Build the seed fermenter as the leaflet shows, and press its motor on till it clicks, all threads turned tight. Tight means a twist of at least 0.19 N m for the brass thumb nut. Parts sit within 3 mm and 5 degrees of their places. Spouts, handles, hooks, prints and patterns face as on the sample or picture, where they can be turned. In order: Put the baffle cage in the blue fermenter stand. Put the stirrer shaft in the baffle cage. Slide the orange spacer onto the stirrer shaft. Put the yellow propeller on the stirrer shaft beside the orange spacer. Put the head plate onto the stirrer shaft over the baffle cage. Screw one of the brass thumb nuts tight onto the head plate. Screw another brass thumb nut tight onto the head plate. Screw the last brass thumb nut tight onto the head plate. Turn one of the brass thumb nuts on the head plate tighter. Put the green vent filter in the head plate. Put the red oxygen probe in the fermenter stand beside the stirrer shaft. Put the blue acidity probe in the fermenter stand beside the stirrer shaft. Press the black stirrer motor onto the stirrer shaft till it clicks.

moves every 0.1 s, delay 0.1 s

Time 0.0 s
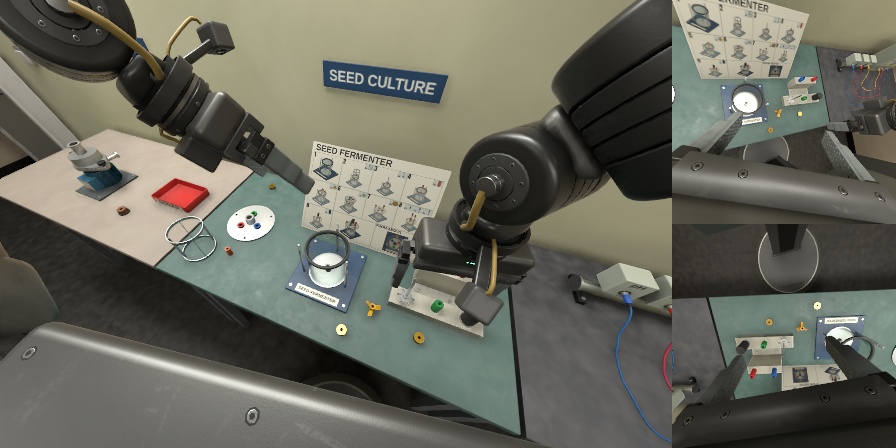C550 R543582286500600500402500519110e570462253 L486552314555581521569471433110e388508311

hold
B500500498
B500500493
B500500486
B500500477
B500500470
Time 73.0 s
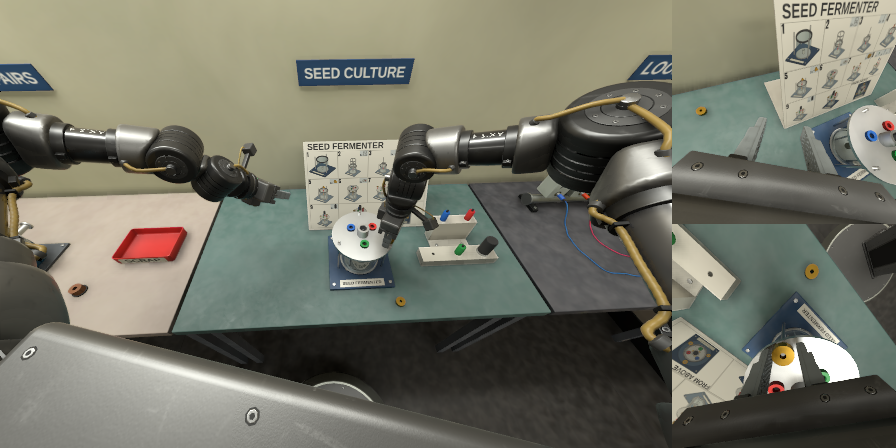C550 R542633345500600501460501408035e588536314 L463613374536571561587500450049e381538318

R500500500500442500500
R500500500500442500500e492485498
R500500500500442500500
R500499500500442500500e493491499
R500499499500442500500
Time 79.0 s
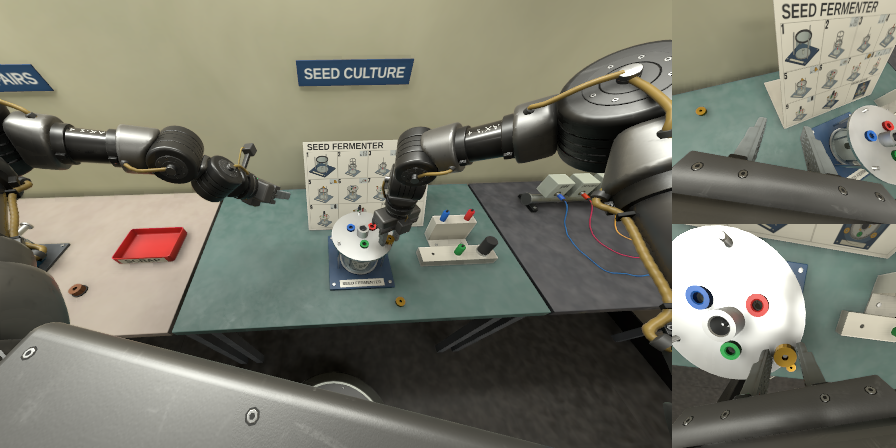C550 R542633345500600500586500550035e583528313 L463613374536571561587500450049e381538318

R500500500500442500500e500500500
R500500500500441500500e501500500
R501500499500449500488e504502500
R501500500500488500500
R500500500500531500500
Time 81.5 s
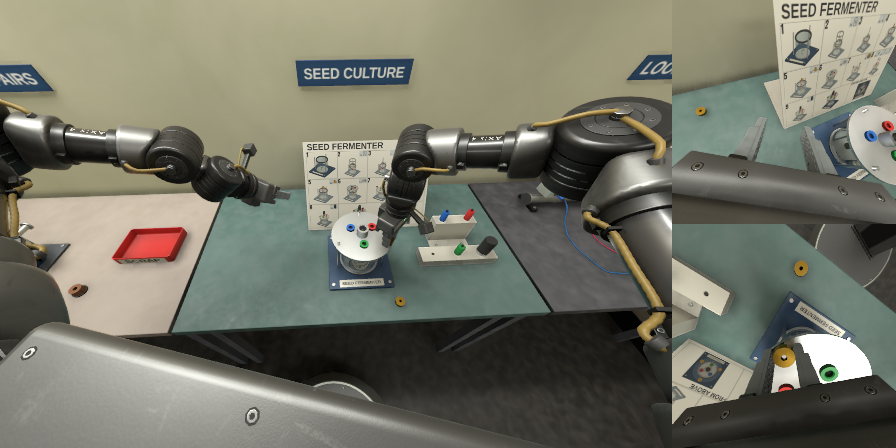C550 R542633345500600500426500432028e589541314 L463613374536571561587500450049e381538318

R499500501501535500500
R499500501501514500500
hold
hold
R499500501501476500510
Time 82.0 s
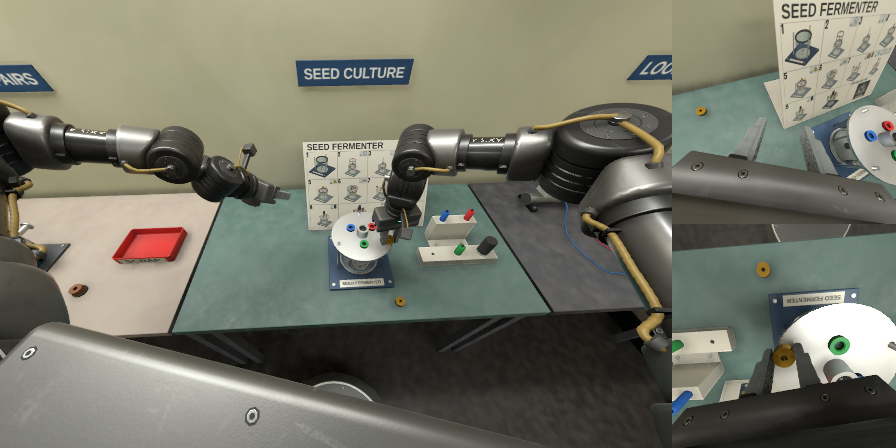C550 R542633345500600500402500478028e590542315 L463613374536571561587500450049e381538318

R499500501501453500507e497487499
R499500501501442500500
R499500501500441499500
R500500500500440499500
R501499500500442500500e493486499
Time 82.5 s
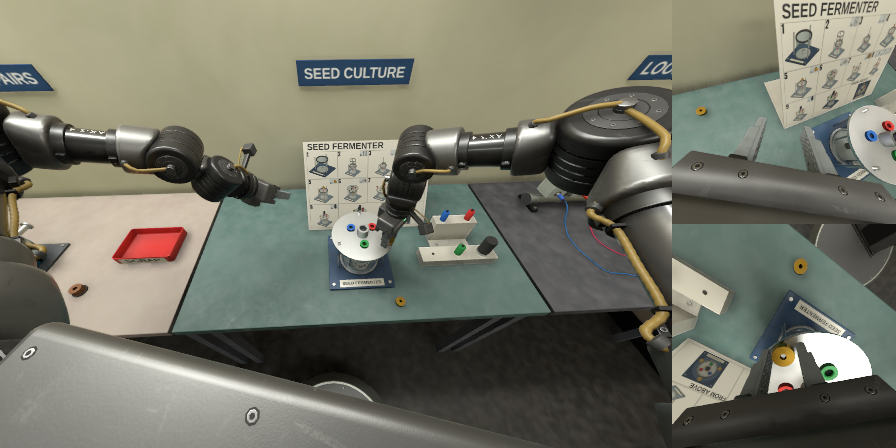C550 R542633345500600500442500418035e588538314 L463613374536571561587500450049e381538318

R501499499500443500500
R500499500500442500500
R500500500500441500500e491485498
R500500500500441500500
R500500500500442500500e496493499
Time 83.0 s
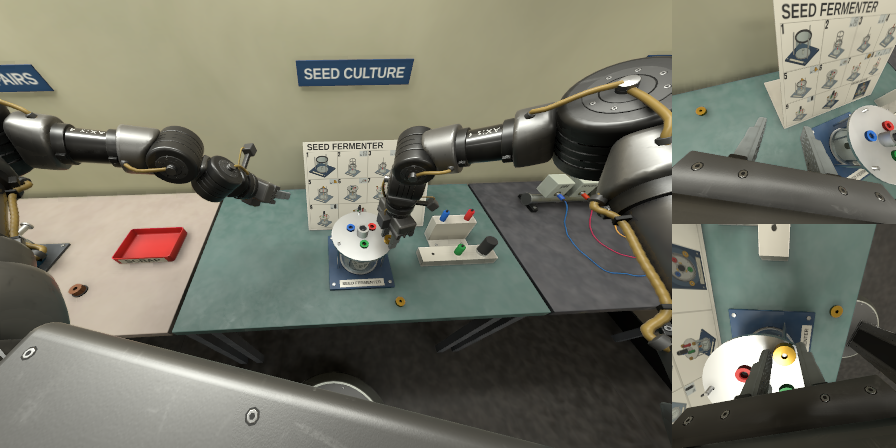C550 R542633345500600500542500409035e584530313 L463613374536571561587500450049e381538318

R500500499500442500500e499498500
R501500500500442500500e501500500
R501500500501442500500e501501500
R500500500501442500500e500500500
R500499500500442499500e499499500
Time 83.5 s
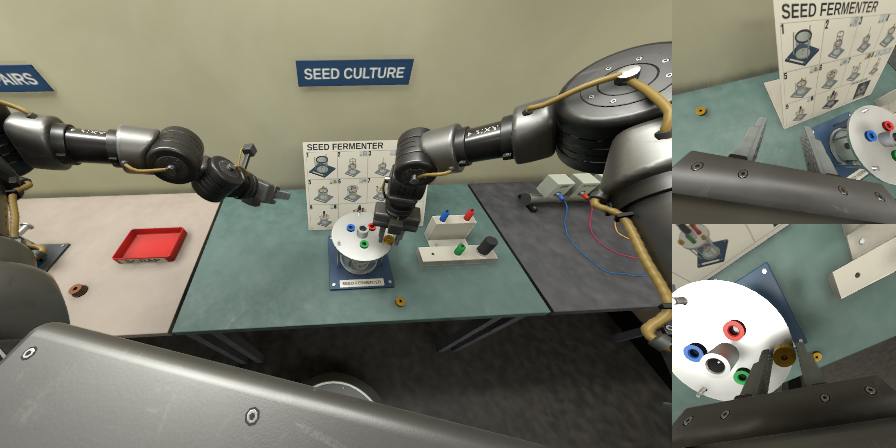C550 R542634345500600500600500490035e583529313 L463613374536571561587500450049e381538318

R500499500500442499500
R500500500500442500500e501501500
R500500500500442500500e502502500
R500500500500442500500e502502500
R500499500500441500500e500500500
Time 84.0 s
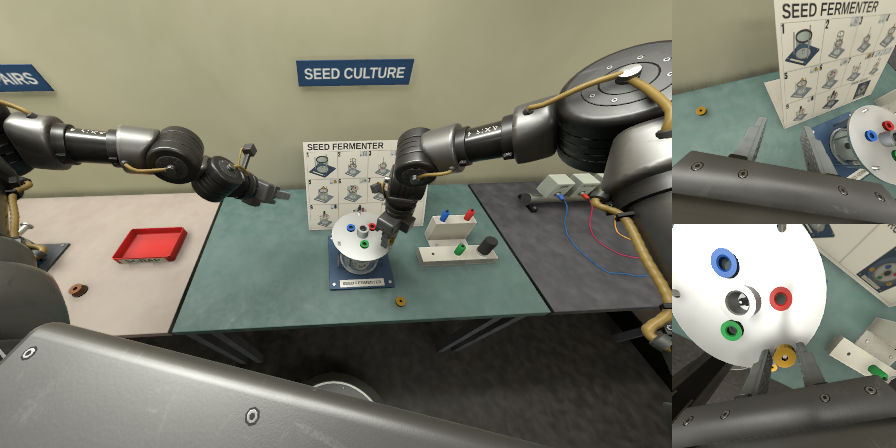C550 R542633345500600501559499581035e583528313 L463613374536571561587500450049e381538318

R500500500500449500489e501501500
R500500500500488500500
R500500500500531500500
R500500500500554500500
R500500500500558500500
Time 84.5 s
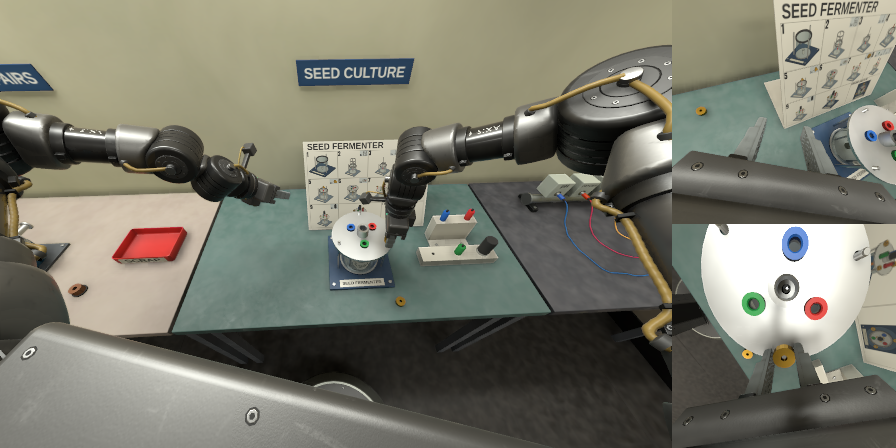C550 R542633345500600501531499595028e585531313 L463613374536571561587500450049e381538318

R500500500500559500495
R500500499500559501500
R500500499500558501500
R500500499500558501500
R499500499500558501500e503511501
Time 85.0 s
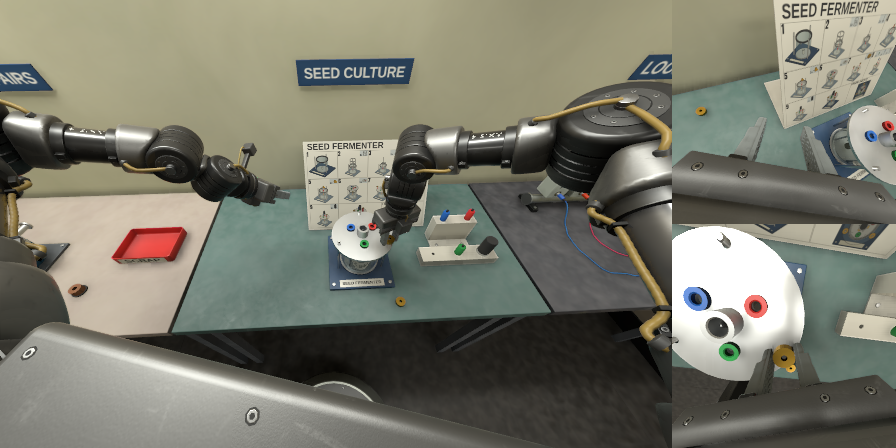C550 R542633345500600501595500531028e588538314 L463613374536571561587500450049e381538318

R499500499500558501500e503504500
R499500499500558501500e501502500
R499500499500558501500e500501500
R498500499501559501500e501502500
R498500499501558501500e500500500
